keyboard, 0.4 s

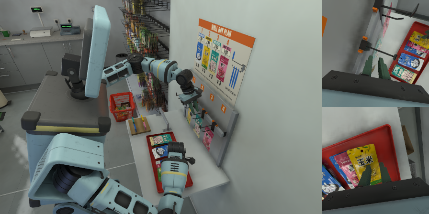R 66 834 518, 0 100 0, 13 0 -99, 25. L 195 603 782, 34 92 -18, -87 25 -42, 17. Base. Camera 1674, 0 59 80, 100 0 0

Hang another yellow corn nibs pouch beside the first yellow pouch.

R> f19 s1
